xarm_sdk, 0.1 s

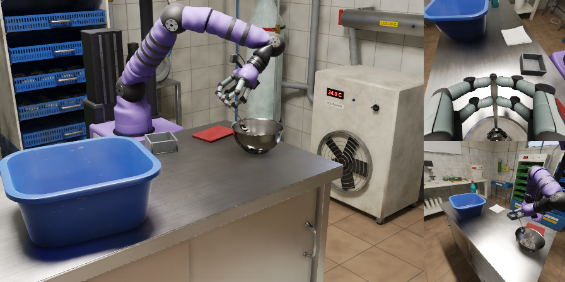R 514 84 188, -13 -73 -67, -98 18 -1, 6, tips 18 -12 130, 18 10 130, -18 10 131, -18 -10 131. Camera 1689 -856 619, -75 57 -35, 61 79 -1
arm.set_servo_cartesian([513.6, 84.4, 188.1, -179.0, -47.9, -101.1])
arm.set_gripper_position(43)
arm.move_thumb(18.3, -11.9, 129.9)
arm.move_index(18.4, 10.5, 130.1)
arm.move_middle(-18.4, 10.1, 130.9)
arm.move_ring(-18.4, -10.1, 130.9)

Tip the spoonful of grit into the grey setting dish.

arm.set_servo_cartesian([515.8, 99.8, 164.8, -178.4, -55.0, -102.2])
arm.set_gripper_position(0)
arm.move_thumb(18.3, -4.9, 125.9)
arm.move_index(18.4, -1.5, 122.2)
arm.move_middle(-18.4, -2.8, 122.9)
arm.move_ring(-18.4, 3.0, 122.9)
